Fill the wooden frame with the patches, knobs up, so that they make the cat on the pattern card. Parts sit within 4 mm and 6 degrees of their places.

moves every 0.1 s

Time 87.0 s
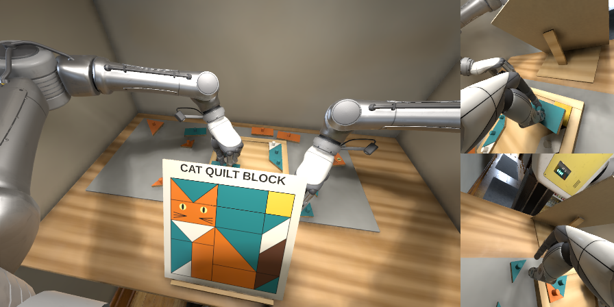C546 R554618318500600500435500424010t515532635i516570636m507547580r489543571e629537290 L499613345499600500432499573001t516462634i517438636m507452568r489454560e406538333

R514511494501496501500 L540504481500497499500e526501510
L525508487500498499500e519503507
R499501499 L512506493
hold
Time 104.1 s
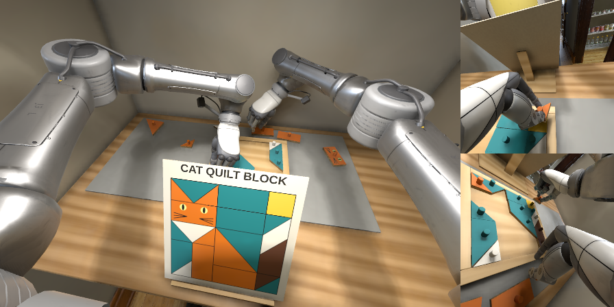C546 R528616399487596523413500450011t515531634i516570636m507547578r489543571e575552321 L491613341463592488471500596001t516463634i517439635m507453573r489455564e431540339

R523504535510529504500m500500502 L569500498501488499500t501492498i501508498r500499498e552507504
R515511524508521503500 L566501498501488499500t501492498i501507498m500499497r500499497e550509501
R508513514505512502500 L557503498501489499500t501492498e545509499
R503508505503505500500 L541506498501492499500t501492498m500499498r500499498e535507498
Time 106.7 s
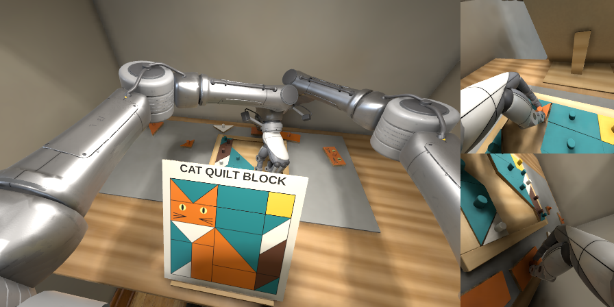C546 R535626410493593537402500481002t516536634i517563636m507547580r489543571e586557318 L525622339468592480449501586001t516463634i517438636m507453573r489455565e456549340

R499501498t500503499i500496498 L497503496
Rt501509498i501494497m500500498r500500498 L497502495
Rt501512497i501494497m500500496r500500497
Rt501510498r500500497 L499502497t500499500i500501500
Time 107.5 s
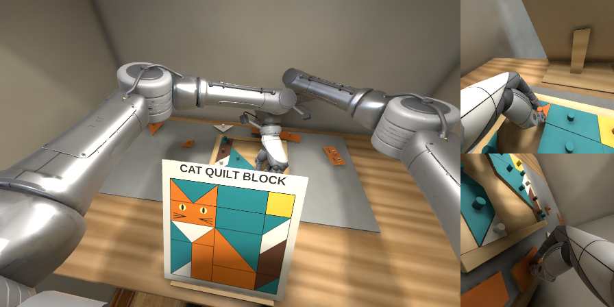C546 R535624410493593537402500481001t516538634i517561636m507547574r489543566e586556318 L524623338468592480449501586003t516465634i517437636m507453573r489455565e455550340

R502472499 Lt500502500i500498500
R501474498t500508497m500500497r500501497 L500496499t499506500i499494500m500500501r500500501
R499480496 L500489500t499507500i499493500m500500502r500501503
R497488495t500508498m500500497r500501498 L496482507501498499500t499503500i499495500m500501504r500501504e497487501
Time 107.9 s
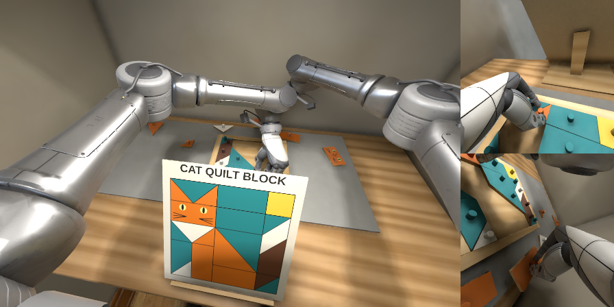C546 R535614409493593537402500481001t516538634i517561636m507547571r489545562e589549317 L524621338468593480449501586011t515470634i517432636m507453574r489456567e455549340

R495495494t500508498m500501497r500501498 L491478517502496498500t500499500m500501504r500501504e492483501
R494500492t500508498r500501499 L479477530504490497500m500500502
R492501490t500508498m500501499r500501499 L466480540504482495500m500499502
R488500486t500508498 L457481546505477494500m500499502r500500501e448487498
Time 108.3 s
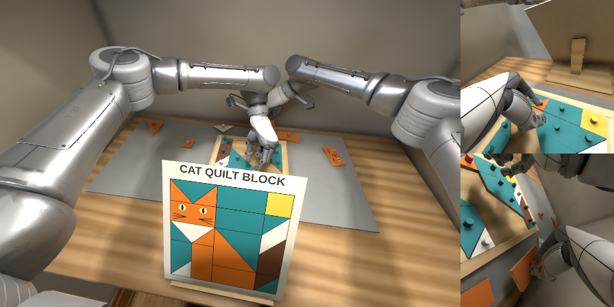C546 R533613407493593537402500481001t516537634i517561636m507548568r489546560e591548316 L516612351475595480436500577011t515469634i516430636m507453578r489457571e442542341

R485500482t500508497e507493497 L453482548506476494500e449487495
R483499478t500508497e507490497 L454482547507476495500e452490492
R480499474500500501500t500508498e507488497 L454483546507475496500e457489490
R477500470t500508498 L453486545508474496500e459489488
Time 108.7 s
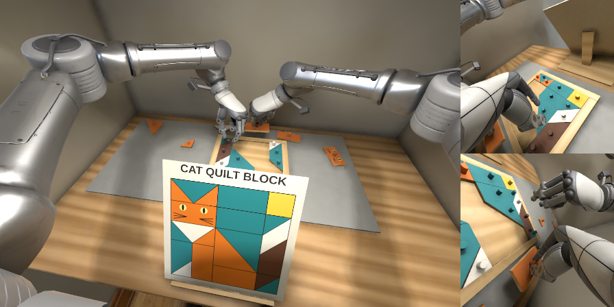C546 R526612398493593537402500482001t516537634i517561636m507549568r489546560e596542314 L497604372490598482412500548011t515469634i516430636m507453580r489457571e421536337

R474500466t500508498 L452487544509474497500e462490487
R476503469500501500500t500508498 L450490543509473498500e464492485
R482507477t500508498 L450492541510472498500e466492484
R490506486t500508498 L448496540511470499500e467490482
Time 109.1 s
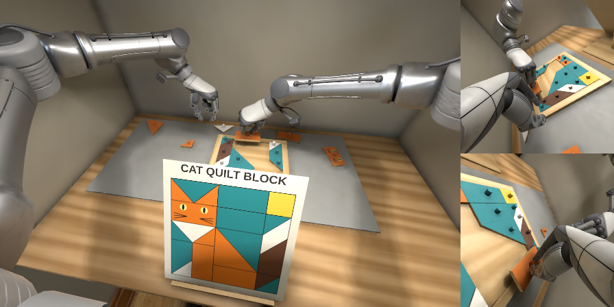C546 R516614386494593537402500483001t516537634i517561636m507549568r489546560e597535313 L476599392499600493400500509011t515469634i516430636m507453580r489457571e403532330

R497503494t500508497 L448499538511468501500
Rt500508497 L447504534512468503500
Rt500508498 L446508530512467504500e478486482
Rt500508498 L448512526511468505500e487482485
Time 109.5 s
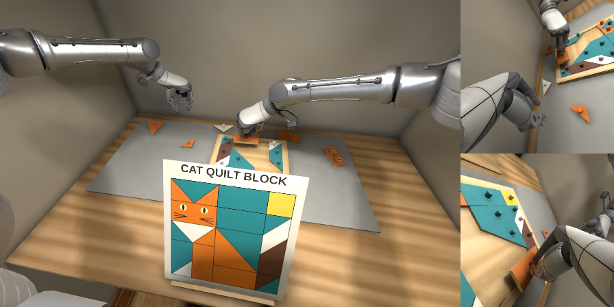C546 R515614385493593537402500482001t516537634i517561636m507549568r489546560e597535313 L452600409496600508408499461011t515469634i516430636m507453580r489457571e391526322

Rt500508498 L453514521510470506500
Rt500508498 L462514516509475506500
Rt500508498 L470513511507480505500
Rt500508498 L475513508505483505500e498505500
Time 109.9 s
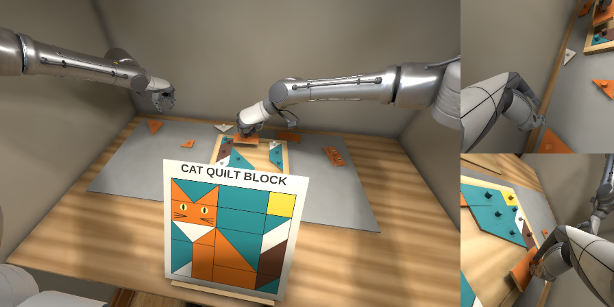C546 R515614385493593537402500482001t516537634i517561636m507549568r489546560e597535313 L433606417484598515430500429011t515469634i516430636m507453580r489457571e389520319

R500500498t500508497 L477513506505484505500
Rt500508497 L472519508505482506500
Rt500508498 L467526509505479507500
Rt500508498 L470527509504480507500
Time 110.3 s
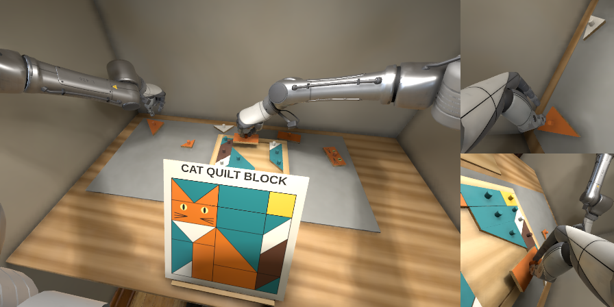C546 R515614385493593537402500482001t516537634i517561636m507549568r489546560e597535313 L422612421474595515448499414011t515469634i516430636m507453580r489457571e386528319

Rt500508498 L477523506503484505500
Rt500508498 L488515503502490504500
Rt499508498 L497506500
Rt499508498
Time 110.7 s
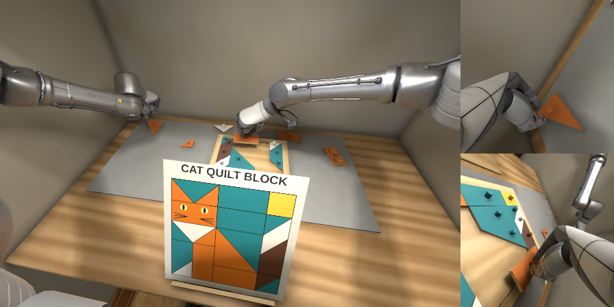C546 R515614385493593537402500482001t516537634i517561636m507549568r489546560e597535313 L412620423465593512467499406011t515469634i516430636m507453580r489457571e387534320

Rt499508497
Rt499508497
Rt499508498
R501501499t499508498
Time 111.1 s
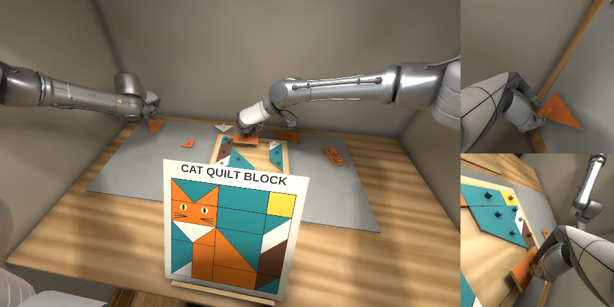C546 R515614385493593537402500482001t516537634i517561636m507549568r489546560e597535313 L412620423465593512467500406011t515469634i516430636m507453580r489457571e386534321

R502501500t499508498
Rt499508498
Rt499508498
Rt499508498
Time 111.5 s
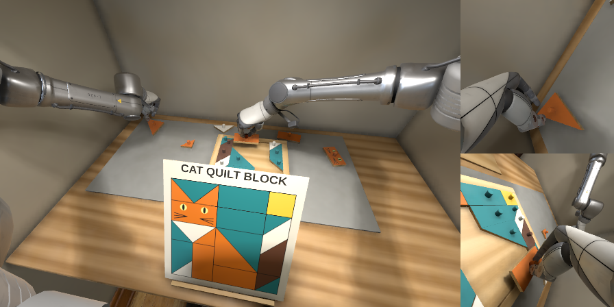C546 R515615385493593537402500482001t516537634i517561636m507549568r489546560e597535313 L412620423465593512467500406011t515469634i516430636m507453580r489457571e386534321

Rt499508497
R501502498t499508497 L501502498
R501508498499502501500t499508497 L504509496
R501513498499504502500t499508498 L507514495t500499501i500504500
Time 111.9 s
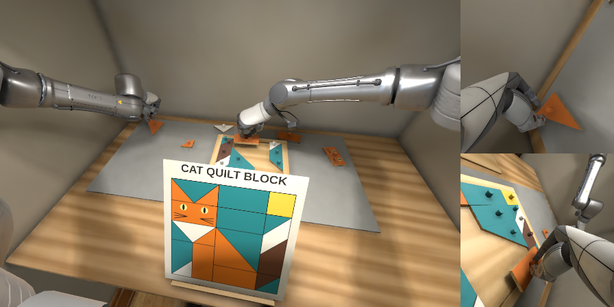C546 R516616385493593536401499484001t516537634i517561636m507549568r489546560e598536313 L413621423464593512467500406011t515469634i516430636m507453580r489457571e386536321

R501514499t499508498 L505514497t501496501i501506500
R500512499t499508498 L502511498t501495500i501506500
R500510498t499508498 L500507498t501494500i501506500
R500507498t499508498 L500503499t501494500i500506500
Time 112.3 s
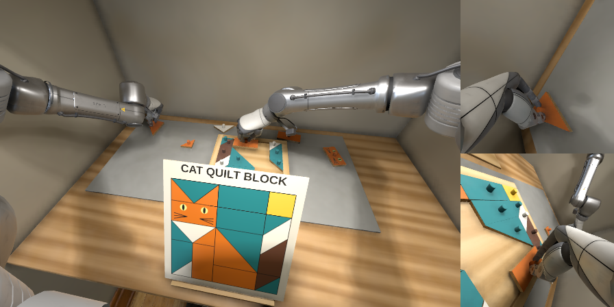C546 R515621385493593536401498486001t516537634i517561636m507549568r489546560e597539314 L414626422464593512467499406003t516464635i517437636m507453580r489457571e387539321

R499504500t499508498 L501501499t501495500i501506500
R499502501t499508498 Lt500496498i500505498
R499501501t499508497 Lt501492497i502509496m500500497r500500497
R499501500t499505498i501495498 Lt501491497i502509496
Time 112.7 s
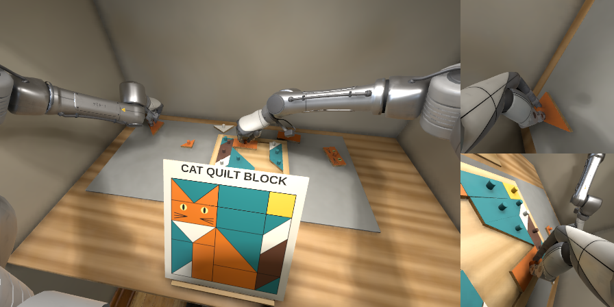C546 R515622386493593536401498486001t516537634i517561636m507549568r489546560e596540314 L414627422465593512467500406001t516463634i517439636m507453579r489457571e387539322

Rt500501500i500499500 Lt501490497i502509497m500500496r500500497
R500501498t500500501i500501500 L501499498t501490497m500500497r500500497
R501502498t500499500 L501492498t501490497i501509497m500500497r500500497
Ri500501500 L504484497t501491498m500500497r500500497e503487500
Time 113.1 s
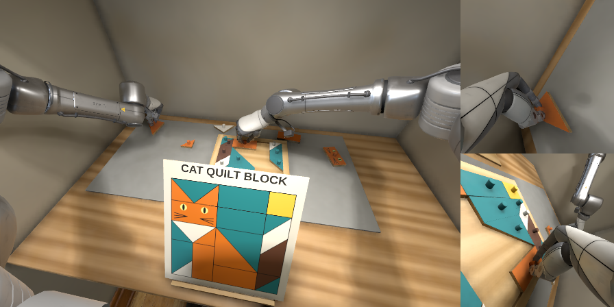C546 R515623386493593536401498486004t516536635i517562636m507549568r489546560e596541314 L414625422465593512467500406000t516462634i518439636m507453575r489457566e386538321

Rt500499500i500501500 L514475494t501491498i501510497m500500497r500499497e505480500
R501498498t499496500i499504500 L527472488500499500500
R501491498t499494500i499509499m500498503r500498504 L544476479500498500500t501491497m500500497r500499497
R504485500500501500500t499496500i499506500m500499504r500499506 L557484472500497500500
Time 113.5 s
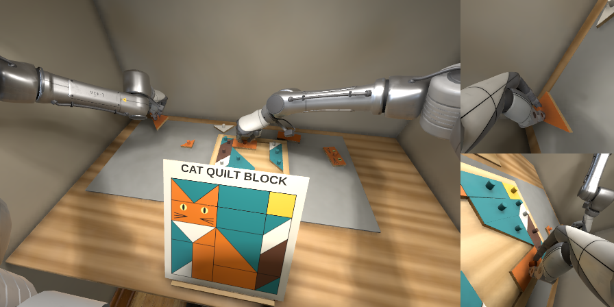C546 R515621386493593536401498486009t515532634i517567636m507548569r489546561e597540314 L425615417465593512468500405000t516462635i517439636m507452571r489455563e387531320

R514483502498505499500t500499500m500499508r500499507e502485497 L563492469t501491497m500500497r500499498e521492513
R527486506495512498500t500501500m500500505r500499506 L564498469499498500500e526494516
R543492514491523499500r500499505 L565500469499497500500t501491498m500499498r500498499e532496519
R555497521488532501500m499500502r500499503 L564501468t501491498e536498520
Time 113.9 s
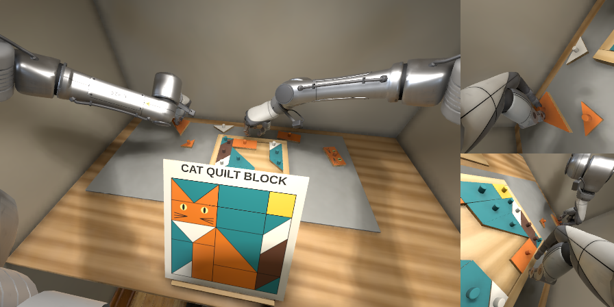C546 R526616389501596529400499505011t515531634i516570636m507547575r489544570e599531312 L452613404465593511472500404001t516463634i517439636m507452568r489454561e397528326

R560500523487536503500m499500502 L564500468500498501500t501491497e539500520
R561500524487537504500m500500502 L564500468500497500500t501490497e544501520
R561500523488536505500m500500502 L564500469499497500500t501491497e549500519
R556502520490533506500m500500502 L563500469499498500500t500491497e552501517
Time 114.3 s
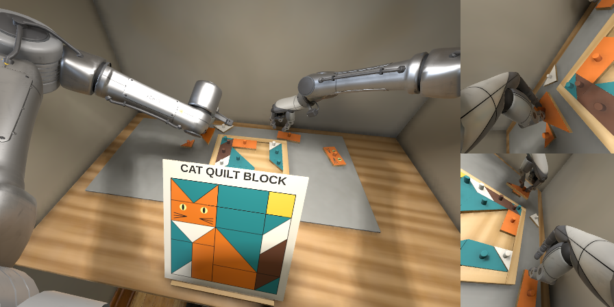C546 R552616399504600508417499556011t515531634i516570636m507547578r489543571e602527310 L479613391464593509475500403001t516463634i517439636m507451568r489453560e414528334

R542509515493525505500m500500502 L563501468500498500500t500491498e553500514
R525514508496515503500m500500502 L562500469500498500500t500491498e556501511
R510510503499507501500 L560500470500498500500t500490497e557503508
L554502472500498500500t500490497e552505505
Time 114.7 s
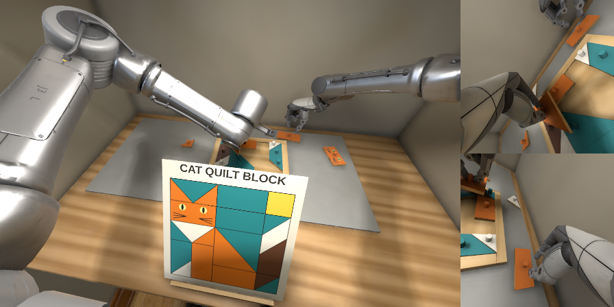C546 R565620403499600499435500576011t515531634i516570636m507546580r489543571e602530310 L506613377464593508479500402001t516463635i517439636m507451568r489453560e437529339

L539505479t500490497e541506502
L523507487500499500500t500491497
L510505494t500491497
Lt500491497
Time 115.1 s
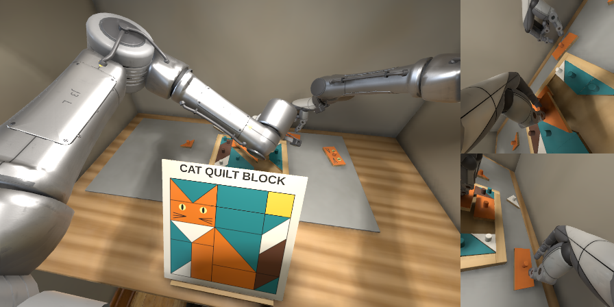C546 R564620403499600500435500576011t515531634i516570636m507546580r489543571e602530310 L518615371463593508480500402001t516463634i517439636m507451568r489453560e449531339

Lt500491498
Lt500491498
Lt500490497
Lt500490497
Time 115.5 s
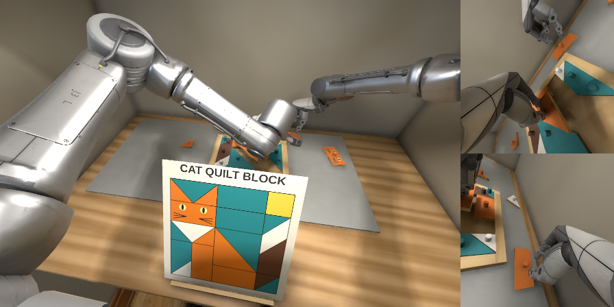C546 R565620403500600500435500576011t515531634i516570636m507546580r489543571e602530310 L518615371463593508480500402001t516463635i517439636m507451568r489453560e449531339

L498500500t500490497
R498500498 L497500500t500491497
Lt500491497
Lt500491497
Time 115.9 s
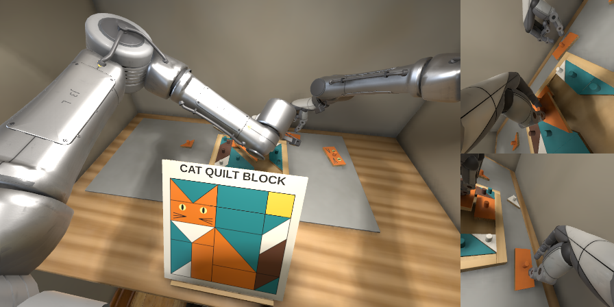C546 R564620403500600500435500576011t515531634i516570636m507546580r489543571e602530310 L518615371463593508480500402001t516463634i517439636m507451568r489453560e449531339

Lt500491497
Lt500491498
L499505499t500491498
L497512500499499500500t500490497
L497515501t500490497
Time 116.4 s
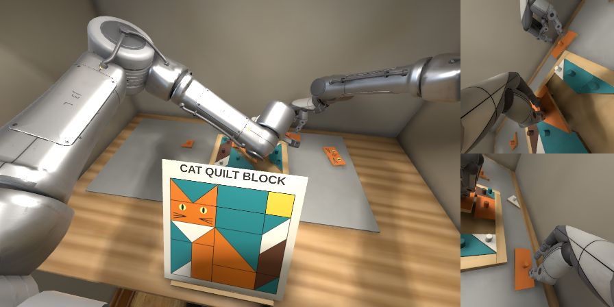C546 R564620403500600500435500576011t515531634i516570636m507546580r489543571e602530310 L517617372463593507481499402001t516463635i517440636m507451568r489453560e449533340

L498513500500499500500t500490497
L499511499t500491497
L500508499t500491497
L499505500t500491497
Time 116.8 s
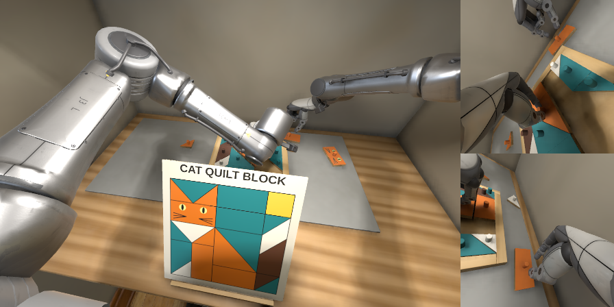C546 R564620403500600500435500576011t515531634i516570636m507546580r489543571e602530310 L517622372463593506482499402001t516463634i517440636m507451568r489453560e449536340

L496503501t500491498
L496502501t500491498
R499500499 L497502500t500491498i502508497
Lt500496499i501504499
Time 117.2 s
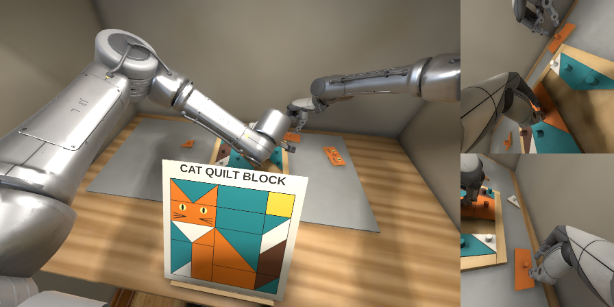C546 R564620403500600500435500576011t515531634i516570636m507546580r489543571e602530310 L516623372463593506482499402001t516463635i518440636m507451568r489453560e449537340

L499502499t500500499i499500500
L499502499t500501500i499500500
Li500499500
Lt500501500
Lt500502500i500497500
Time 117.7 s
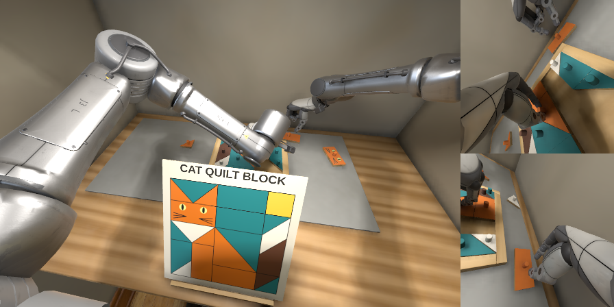C546 R564620403500600500435500576011t515531634i516570636m507546580r489543571e602530310 L516623373463593506482499402004t516465635i517438636m507451568r489453560e448537340

L499496499t499505499i499492499m500500502r500501502
L499489499i498489499r500502505
L495483500500501498500t500502500i499493500m500501507r500501506e493485498
L489482500500501496500i500499500m500503506r500501506e481484498
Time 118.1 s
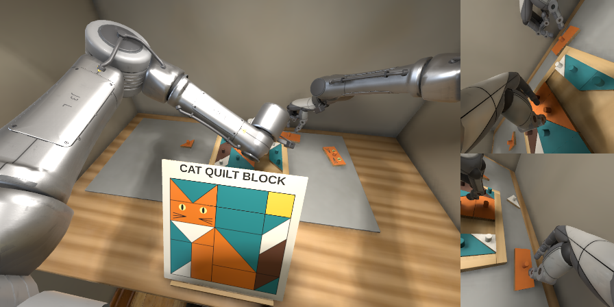C546 R564620403500600500435500576011t515531634i516570636m507546580r489543571e602530310 L515618373465593507481500402013t515469634i516428635m507452573r489455566e446533340

L473486505499501493500m500501507r500501505e459492498
L454493513498500489500i500502500m500500506r500502504e436496494
L442497517497500487500
L439497518497500486500
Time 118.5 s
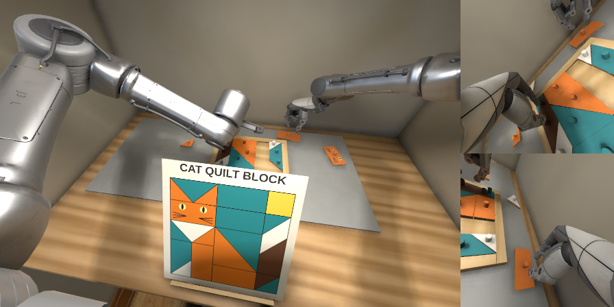C546 R564619403500600500435500576011t515531634i516570636m507546580r489543571e602530310 L496614378480598504480500402011t515469634i516430635m507453580r489457571e422531337

L441497517497500486500r500500501e427502476
L443498516497500487500e437501473
L455498513498500490500e452502476
L469499509499499493500e470501483
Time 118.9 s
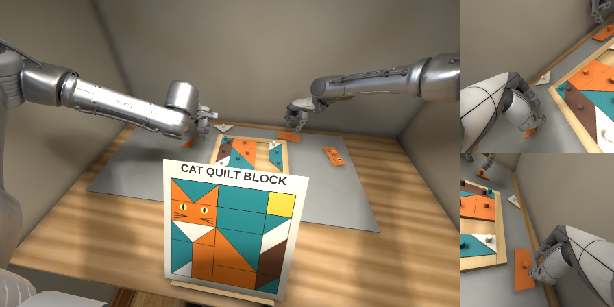C546 R565620403500600500435500576011t515531634i516570636m507546580r489543571e602530310 L475613385498600500480500402011t515469634i516430635m507453580r489457571e395533326

L484500505499499496500
hold
L500500499
hold
hold
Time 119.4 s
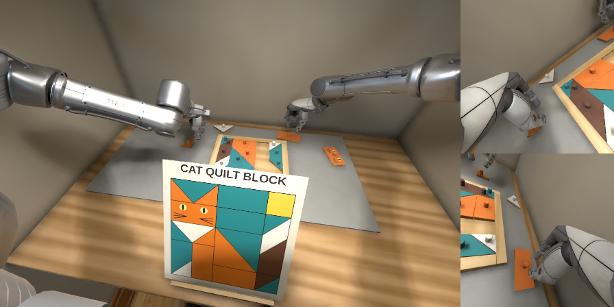C546 R564620403500600500435500576011t515531634i516570636m507546580r489543571e602530310 L472613386500600499481499402011t515469634i516430635m507453580r489457571e391533324

hold
hold
L502501499
hold
hold
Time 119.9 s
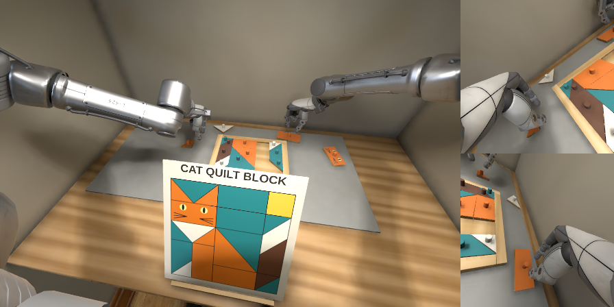C546 R564620403500600500435500576011t515531634i516570636m507546580r489543571e602530310 L473613386500600499481499402011t515469634i516430635m507453580r489457571e391533324

R506490488500499500500
R511481478500498500500
R513482474
R512491476500498500500
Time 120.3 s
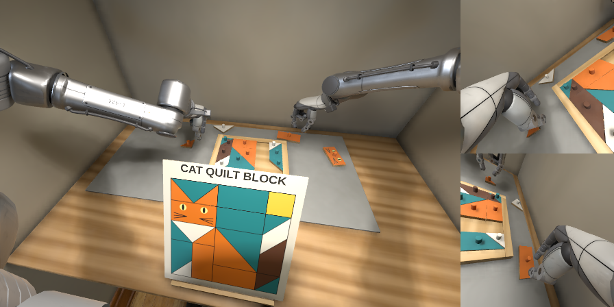C546 R569614395500600500433500575011t515531634i516570636m507546580r489543571e608523305 L473613386500600500481499402011t515469634i516430635m507453580r489457571e391533324

R507497485
hold
hold
hold
